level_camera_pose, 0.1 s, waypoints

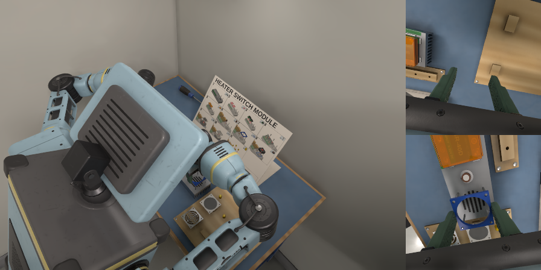R 10 887 546, -1 100 2, 78 -1 63, 59. L -192 846 791, 1 100 0, -62 1 78, 55. Base. Camera 973, 3 76 64, 100 -4 0
R503722386499600502578499563059 L452712448501600500438501578055 B500500500

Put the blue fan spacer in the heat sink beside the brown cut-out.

R503723386499600501578500563049 L452712448500600500438500578055
